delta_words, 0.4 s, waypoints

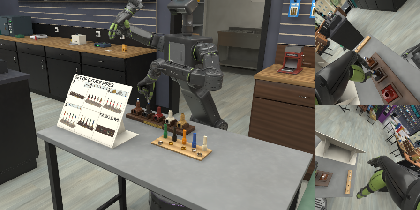R -206 194 1714, 0 100 0, -83 0 -55, 96, tips 15 -12 123, 21 106 124, 4 106 125, -13 107 122, -28 104 102. L -50 507 1547, 2 100 -2, 69 -3 -73, 0, tips 15 -36 124, 16 -56 125, 7 -44 69, -10 -41 61, -21 -40 55. Base. Camera 642, 0 34 94, 100 -1 0

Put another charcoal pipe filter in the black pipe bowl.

R right 0 L left 1 down 4 open 1t501496499i501504499m500500500r500500500l500500500 B500500500
